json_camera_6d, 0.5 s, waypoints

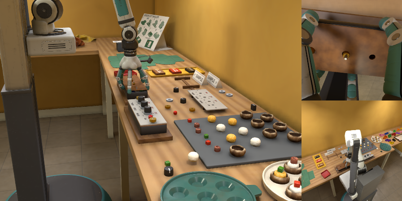R -95 -72 1658, 0 94 34, -59 28 -76, 138, tips 0 -94 143, 80 -25 147, 57 80 141, -22 31 148, -73 -15 146. Base. Camera 528, -1 -95 -32
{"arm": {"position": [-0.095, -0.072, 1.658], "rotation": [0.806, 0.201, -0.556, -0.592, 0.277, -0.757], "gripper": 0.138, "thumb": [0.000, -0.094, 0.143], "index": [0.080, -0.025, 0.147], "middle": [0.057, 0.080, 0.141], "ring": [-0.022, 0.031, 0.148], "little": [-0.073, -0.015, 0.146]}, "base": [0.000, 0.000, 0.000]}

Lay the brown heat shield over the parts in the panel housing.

{"arm": {"position": [-0.096, -0.072, 1.658], "rotation": [0.806, 0.202, -0.556, -0.592, 0.275, -0.757], "gripper": 0.149, "thumb": [0.000, -0.098, 0.143], "index": [0.088, -0.028, 0.145], "middle": [0.063, 0.087, 0.135], "ring": [-0.027, 0.038, 0.147], "little": [-0.083, -0.022, 0.146]}, "base": [0.000, 0.000, 0.000]}
